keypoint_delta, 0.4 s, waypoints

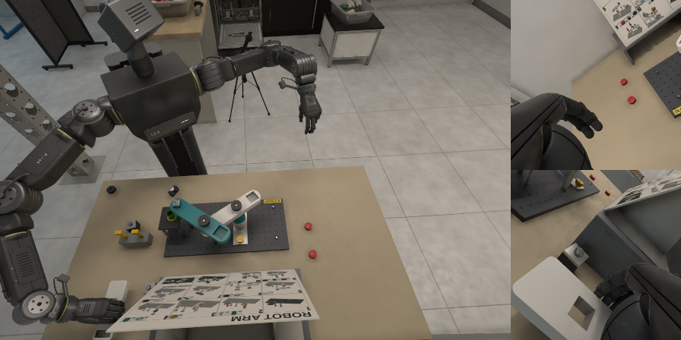R -481 837 77, 0 100 -1, 100 0 4, 52, tips 12 7 104, 18 71 105, 3 72 105, -10 72 102, -23 70 92. L 165 610 642, 0 100 0, -29 0 96, 50, tips 13 -8 105, 20 -71 105, 6 -71 105, -8 -34 55, -18 -32 50. Base. Camera 899, -2 81 59, 100 3 0

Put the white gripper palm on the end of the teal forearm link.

R500385499514500503485500501t502528495i500484498m501492499r499495500l500497500 L500500501500499504502499496t500500500i500500500r500500500l500500500 B500500500
